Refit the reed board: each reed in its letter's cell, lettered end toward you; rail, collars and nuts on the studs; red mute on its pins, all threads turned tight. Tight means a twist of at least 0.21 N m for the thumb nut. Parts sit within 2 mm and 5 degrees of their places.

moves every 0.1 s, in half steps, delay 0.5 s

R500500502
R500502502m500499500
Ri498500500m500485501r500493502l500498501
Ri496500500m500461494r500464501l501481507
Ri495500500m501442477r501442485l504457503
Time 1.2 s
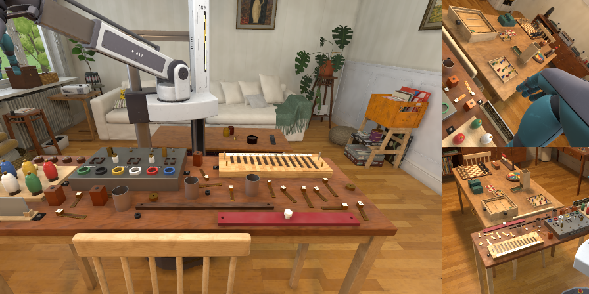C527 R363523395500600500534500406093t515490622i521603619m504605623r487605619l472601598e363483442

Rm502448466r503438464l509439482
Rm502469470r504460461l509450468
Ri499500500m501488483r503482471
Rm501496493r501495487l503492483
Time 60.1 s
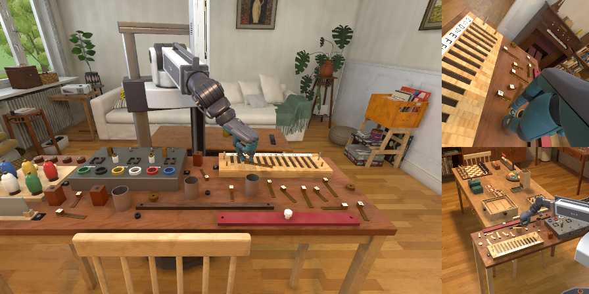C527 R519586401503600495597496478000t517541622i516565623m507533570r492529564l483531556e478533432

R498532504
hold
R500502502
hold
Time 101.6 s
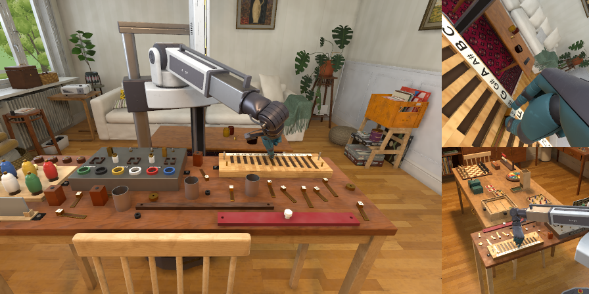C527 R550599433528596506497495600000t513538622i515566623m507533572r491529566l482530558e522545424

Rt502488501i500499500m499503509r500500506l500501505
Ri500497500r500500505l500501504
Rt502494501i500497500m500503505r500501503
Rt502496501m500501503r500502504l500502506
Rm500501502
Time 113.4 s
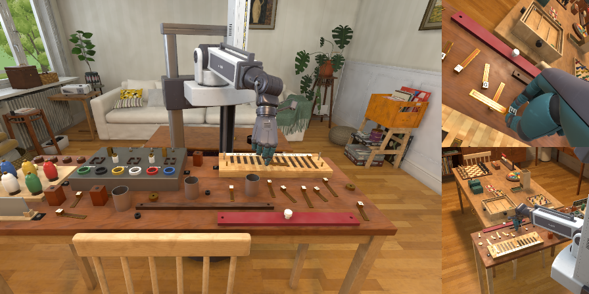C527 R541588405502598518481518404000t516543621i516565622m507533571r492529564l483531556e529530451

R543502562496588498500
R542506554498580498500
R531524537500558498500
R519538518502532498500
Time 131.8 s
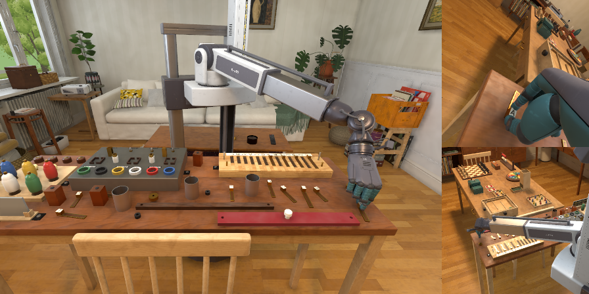C527 R604605373499600497481497402000t515540621i515565623m506534582r492530573l483531564e588549425

R498434502m500499496r500500496l500501498
R498452502t502512495m500499496
R500476500i502487497m500499496
Rr499501497
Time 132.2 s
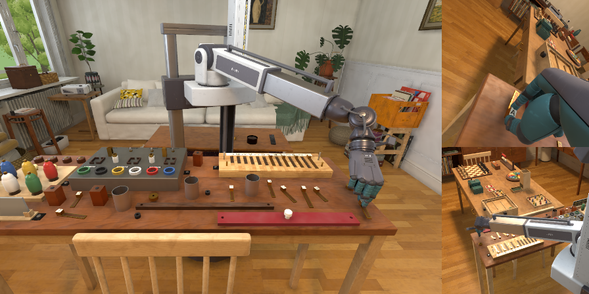C527 R604601373499600497481497402000t515540621i516565622m506533578r492529569l484530560e588546425

R498500502
hold
hold
B498495500
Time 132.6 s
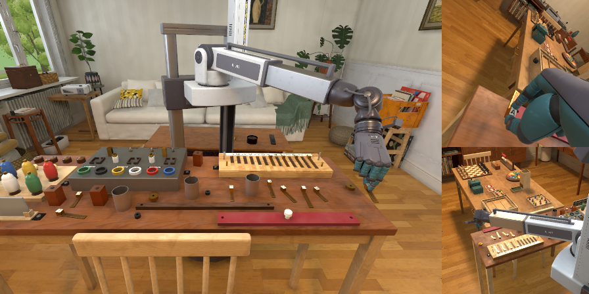C527 R604588373499600497481497402000t516540621i516565622m507532574r492528565l483531557e587534425

B495485500
B491474500
B488465500
B485457500
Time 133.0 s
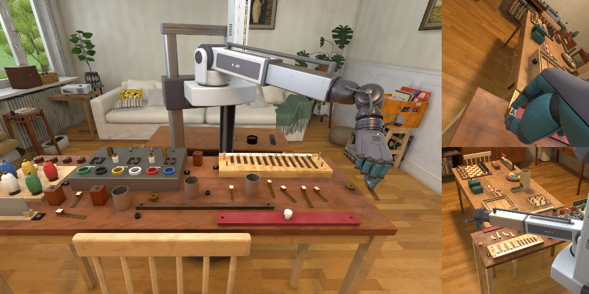C527 R604587373499600497481497402000t516540621i516565623m507532571r492529564l483531556e587533425

B482450500
B481445500
B480442500
B479440500
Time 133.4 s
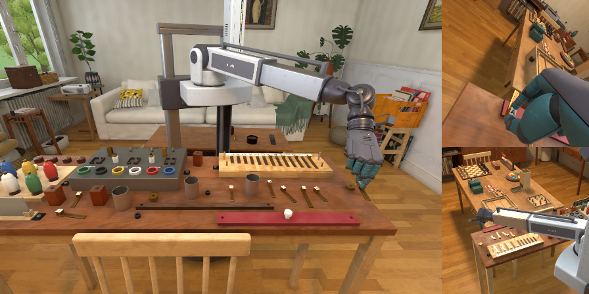C527 R596587373499600497481497402000t516540621i516565623m507532571r492529564l483531556e581533425

B479441500
B480444500
B482448500
B484455500
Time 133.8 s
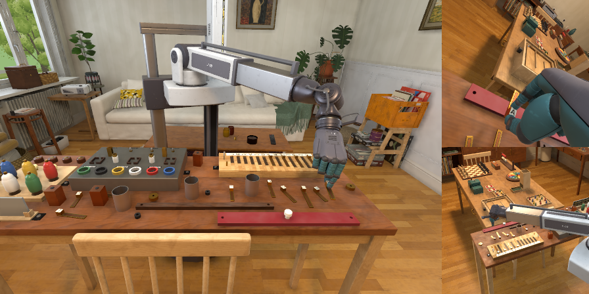C527 R572587373499600497481497402000t516540621i516565623m507532571r492529564l483531556e559533425

B487462500
B490471500
B493481500
B497491500
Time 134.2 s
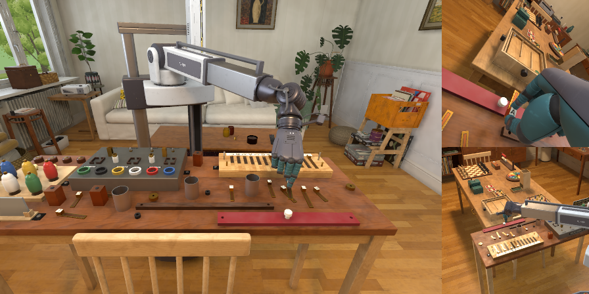C527 R546587373499600497481497402000t516540621i516565623m507532571r492529564l483531556e532533425

hold
hold
hold
hold
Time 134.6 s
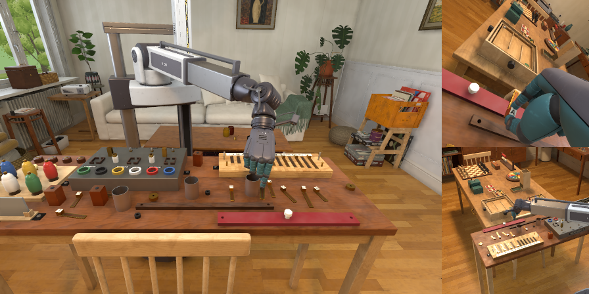C527 R530587372499600497481497402000t516540621i516565623m507532571r492529564l483531556e515533424

hold
hold
hold
R498474504
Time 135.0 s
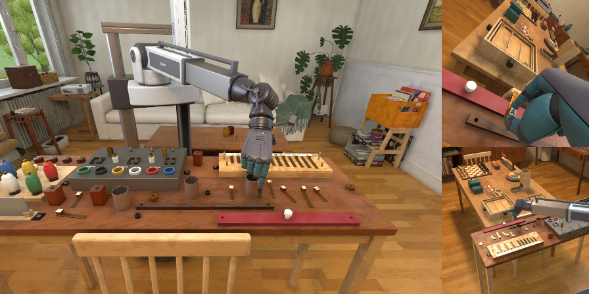C527 R529587372499600497481497402000t516540621i516565623m507532571r492529564l483531556e512533424

R499452514500498500500
R501456554498494504500
R504474597497490508500
R506488621497488510500
R507496627497488512500
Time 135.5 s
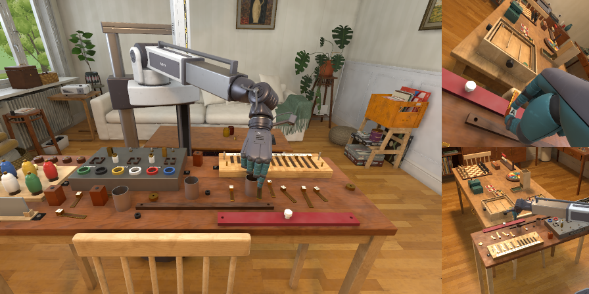C527 R529587372499600497481497402000t516540621i516565623m507532571r492529564l483531556e512533424

R507500629499488512500
R507502629499488512500
R505506629497488512500
R507512627497488510500
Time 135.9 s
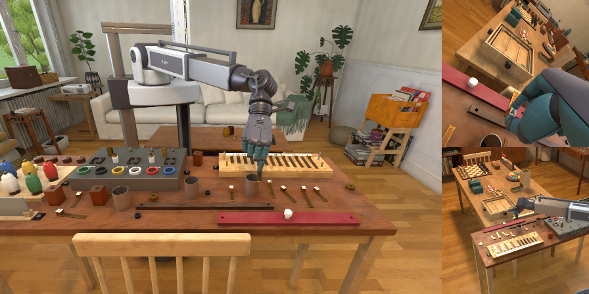C527 R529579383496600496485495401000t516540621i516565623m507532571r492529564l483531556e512527435

R507540607499490508500
R503566581499492506500
R500572546500496504500
R500558520
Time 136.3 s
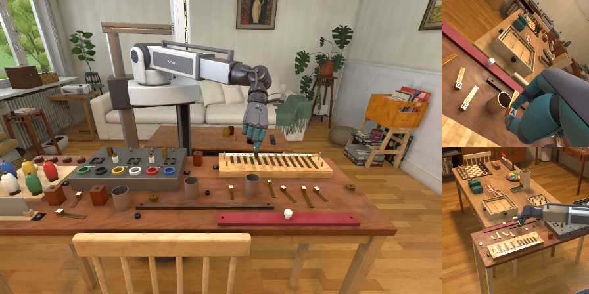C527 R531578410489599493494492401000t516540621i516565623m507532571r492529564l483531556e512527461

R499534506
Rt503512495m500501499
hold
R498498502500498500500
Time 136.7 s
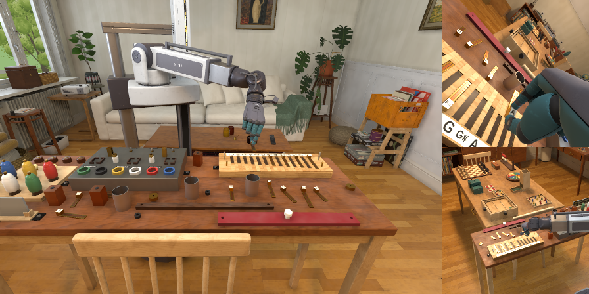C527 R531586432483598489502489401000t516540621i516565623m507532571r492529564l483531556e512535481

hold
hold
R500514502504498500500
R500526500508494501500
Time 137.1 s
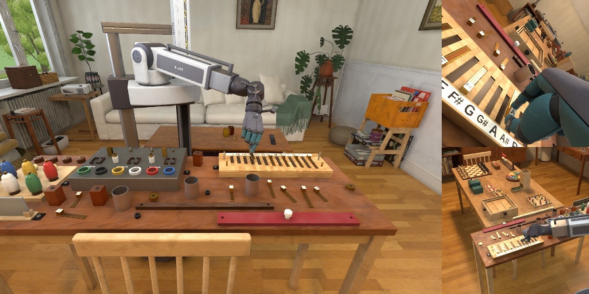C527 R532594435482598489503489401000t516540621i516565623m507532571r492529564l483531556e512541483

R500524500
R498516502
R501510506500500500500
R503504508500500498500
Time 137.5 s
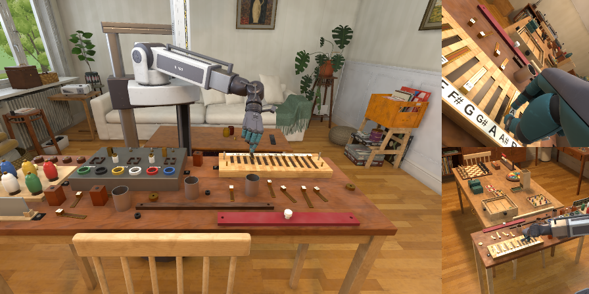C527 R532594435482598489504489401000t517540621i516565623m507533570r492529564l483531556e512541483

R498502504506500482500
R492504499511500469500
R490502499508500475500
R492502499503500488500t501509497i501490498r500500499
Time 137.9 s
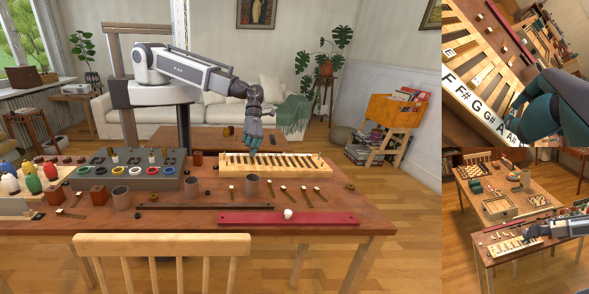C527 R532598435482598492506493400000t517540621i516565623m507533570r492529564l483531556e512544482

Rt500503499i500497499
R496502500t499500500i500501500r499500500l500500499
Rt500499500r499500500l499500500
Rt500499500i500501500r500500499l500500501
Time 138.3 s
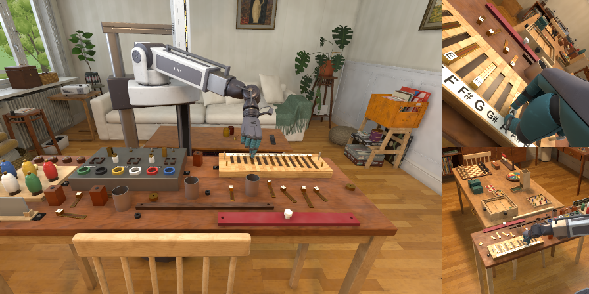C527 R532599435493600496506496400000t516540621i516565623m507533570r492529564l483531556e507543481

Rt500499500i500501500r501500500l501500501
Rt500497500i500503500l501500500
Rt499495500i500503500
Ri500502500
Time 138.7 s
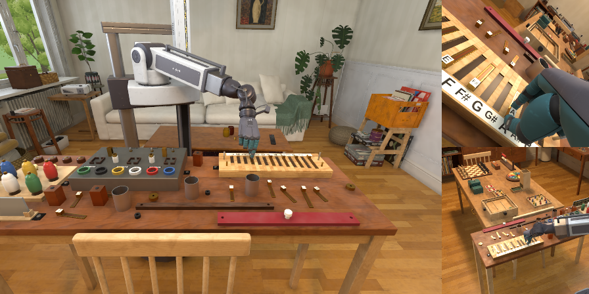C527 R532599435499600497506497400000t517540621i516566622m507533570r492529564l483531556e504543480

Rt499495500i500499500
hold
Rt500496501i500497500
hold
Rt500498501i500497500
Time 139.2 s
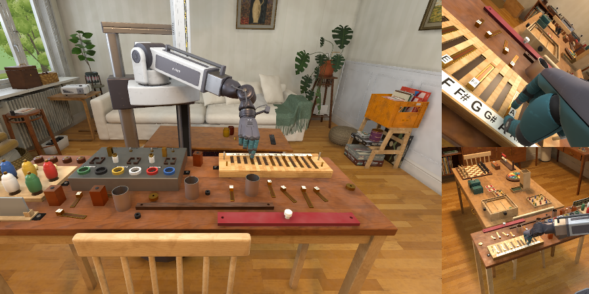C527 R531599435499600497506497400000t517538621i516569623m507533570r492529564l483531556e504543480

hold
Rt500497501i500499500m500500501r499500500l500500501
R500498502t499490501i499503500m500502505r499501505l500500506
R500496502t499486501i499504500m500501510r499501506l500499508
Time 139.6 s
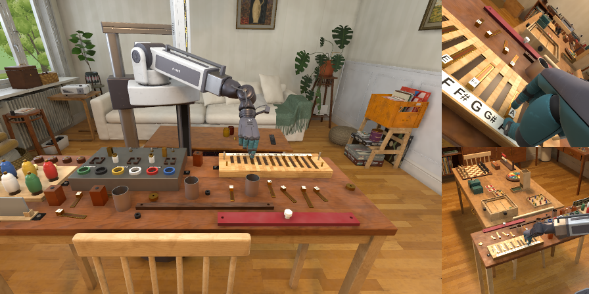C527 R531599435498600497506497400001t516534620i516568623m507533570r492529564l483531556e504543480

R498492502t499489501i499504500m500502512l500500506
R498490502t500497500m500501507r500500506l500501508
Rt500501500m500502505r500500505l500502507
R498498502i500501500m500501503r500500505
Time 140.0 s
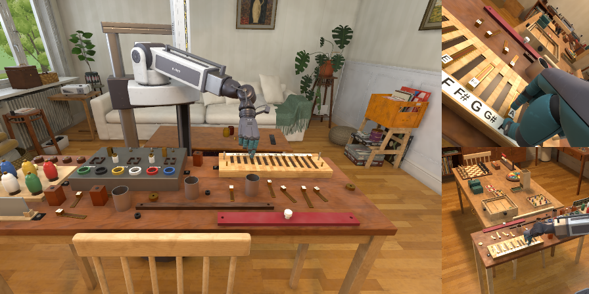C527 R531599435498600497506497400000t516534621i516566623m507533570r492529564l483531556e504543480

Rr500501503
Rm499501503l500501502
R498496502r500501501l500501502
R498476500m500501502
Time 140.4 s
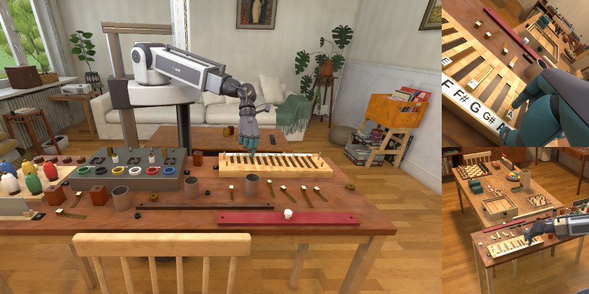C527 R531598435498600497506497400016t515522622i515570623m507534582r492530572l482531564e504542480

R495456492t500502500i500501500
R481456462500500502500t500501500i500499500m500500501
R466468427499502506500t500505499i500497500m500499500r500500499l501500500
R456484404499504508500t500501500i500502500m500500501
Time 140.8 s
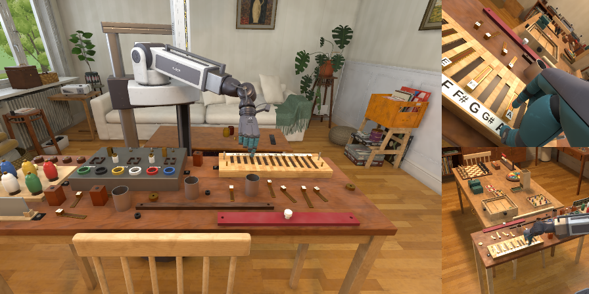C527 R531597435498600497506497400015t515523622i515571623m506536585r492531578l482532569e504542480

R451496393497504508500i500499500
R449500393497502508500t500503500i500498500m500500499
R451504393497502510500t500509498i501491499m500499496r500499497l501499498
R454516402497502510500t499500500i499500500m499500500r499500500l500500501
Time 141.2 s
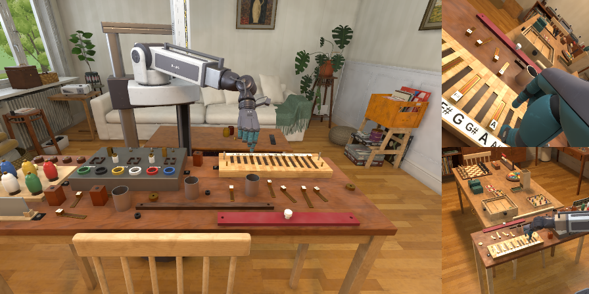C527 R529589429497600497506498400014t515525622i515571623m506536587r492531578l482533570e503536477

R459530416497502508500i500501500m500500501
R472542447t500495501r500501501
R488544479
R496528498i500501500
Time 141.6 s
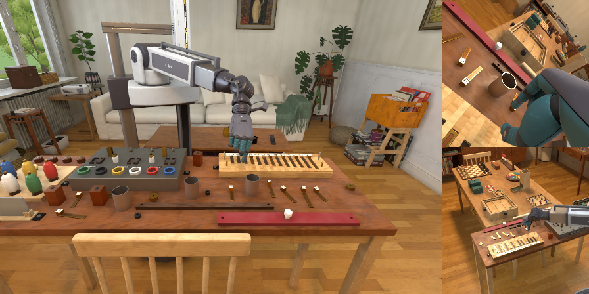C527 R519588406491600497504498400010t515527622i515569623m506536587r492531578l482532570e499534459

hold
hold
hold
R498518502
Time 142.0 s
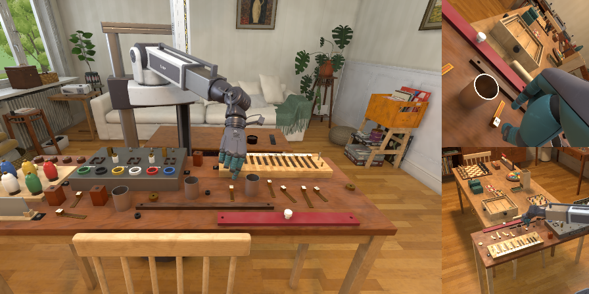C527 R512595391487599497503497400010t515527622i515568623m506536587r491531578l482532570e496539443

R498536502
R496540502
R494534501
R494520501
hold
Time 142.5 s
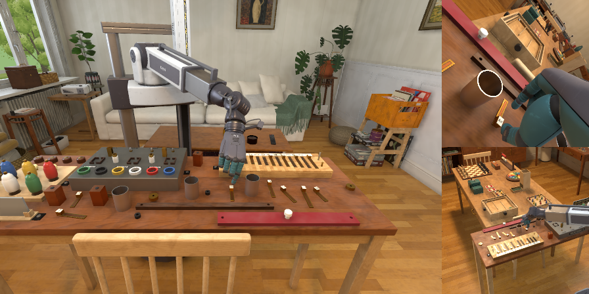C527 R512597391487599496503496400011t515527622i515569623m506536587r492532578l482532570e496542443

R498500502
Rt500501500i500502500
Rt500504500i500499500
hold
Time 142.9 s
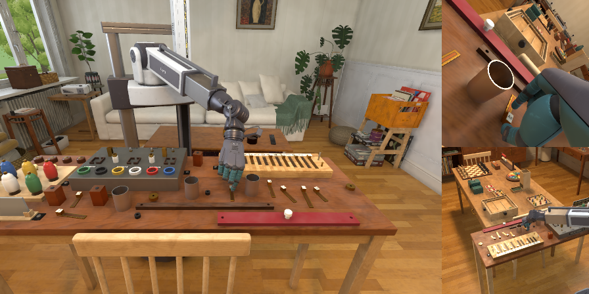C527 R512604391486599496503496400011t515527622i515569623m506536587r492532578l482532570e496548442

Rt500504500
Rt500504500i500498500
hold
Rt500503500i500498500
Rt500503500i500498500
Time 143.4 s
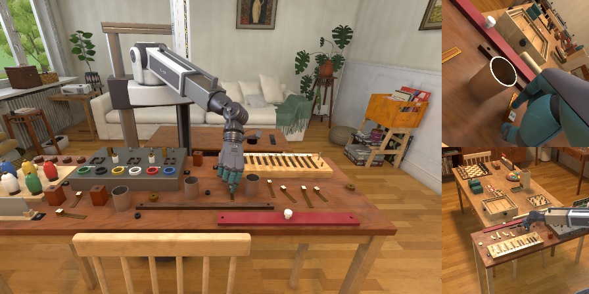C527 R512605391487599496503496400009t515529622i515569623m506536587r492532578l482532570e496549442

Rt500503500i500498500
Rt499503500i500497499
Rt499503500i500496499
Rt500503500i500498500
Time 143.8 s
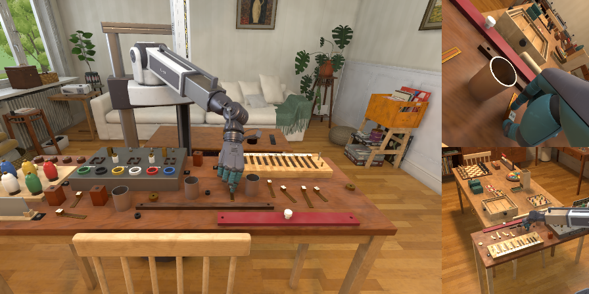C527 R512605391487599496503496400004t515533622i515567623m506536587r492532578l482532570e496549442

Rt501502499i500501500
Rt502507497i501495499m500499497r500499497l501500498
Rt502512494i502488497m500498496r500499496l502499496
Ri502487497m500498496r500499496
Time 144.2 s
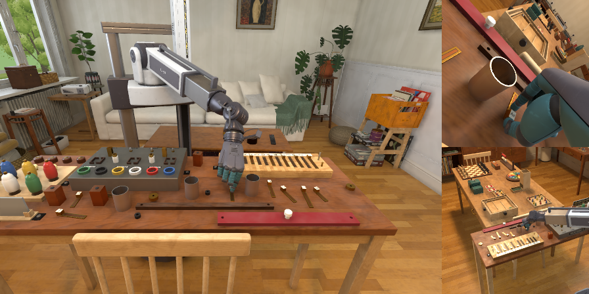C527 R512605391487599496503496400000t515536622i515564622m506536587r492532578l482532570e496549442

Ri502487497m500498496r500499496l502499496
Rt501511496m500498496r500499496l501499496
Rm500498496r500499496l501499496
Rm500499496r500499496l501499496
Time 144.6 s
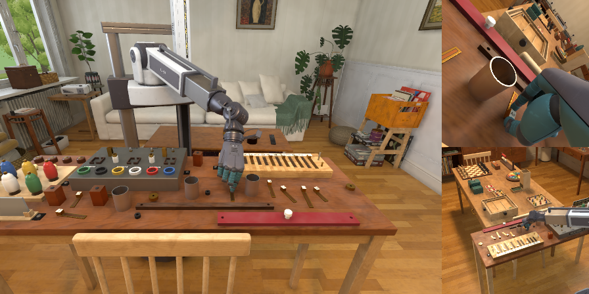C527 R512605391487599496503496400000t516538621i516564622m507536585r492531577l482532569e496549442

Ri501489497m500499496r500499496l501500496
R498496502m500499496r500499496
R498476502m500499496r500499496l500500498
R499452506m500499496r500499496l500500498
R508430525500500504500
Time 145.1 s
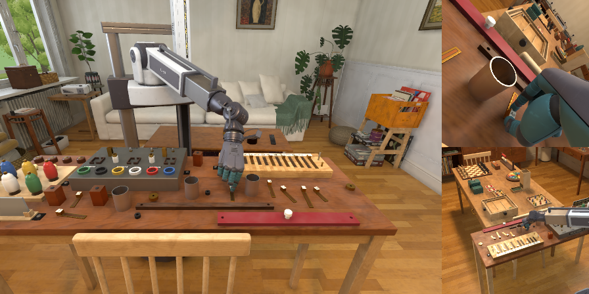C527 R512605391487599496503496400000t516538621i516563622m507533580r492530572l483530563e496549442

R516422550497502508500m500500497r500500496l500501499
R527444583495502510500
R535474605495500512500
R541492614495500514500i502488497m500501498r500501498
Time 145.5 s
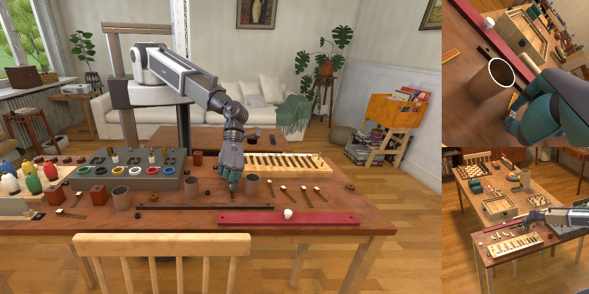C527 R512603391487599496503496400000t516538621i516563622m507532576r492529568l484530559e496547443

R540500616495502514500
R539506612495502512500
R534512601495502510500
R522526570497502508500
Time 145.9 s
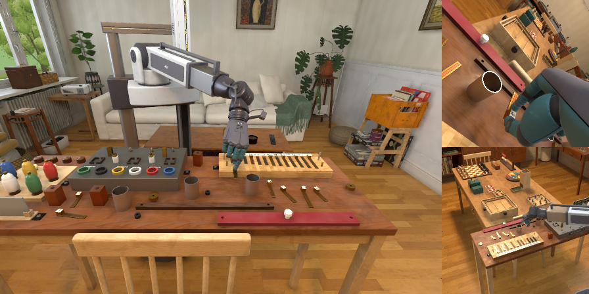C527 R515589401482598494502494400000t516538621i516563622m507532572r492528565l483531557e500536453

R511538535
R503528512
hold
R498502504
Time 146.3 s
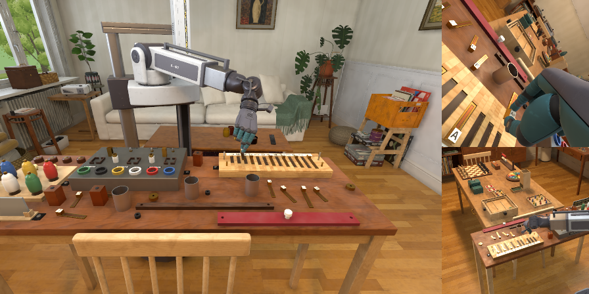C527 R523588425473596490502490401000t516538621i516563622m507533570r492529564l483531557e509537475

hold
hold
hold
R498514500
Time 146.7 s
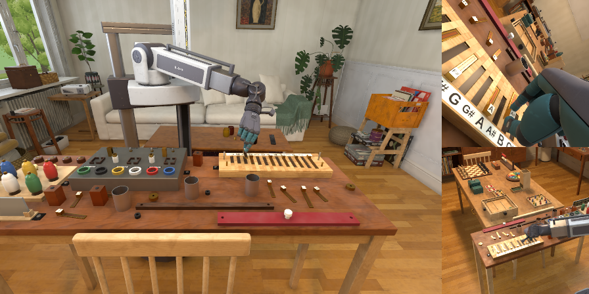C527 R526593434470595488501488401000t516538621i516563622m507533570r492529564l483531557e513542483

R498526500500498500500
R498526502
R500518502
R502510504
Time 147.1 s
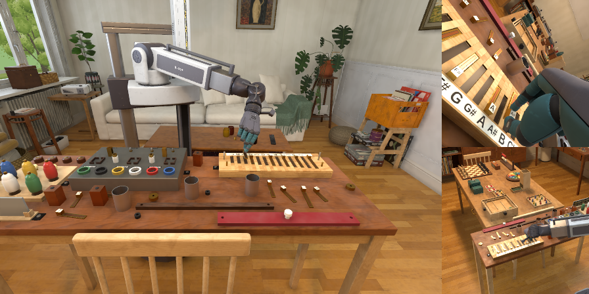C527 R526594435470595489501489401000t516538621i516563622m507533570r492529564l483531557e513542483

R503504508502500496500
R498502506508500481500
R492502499511500469500
R490502499506500474500
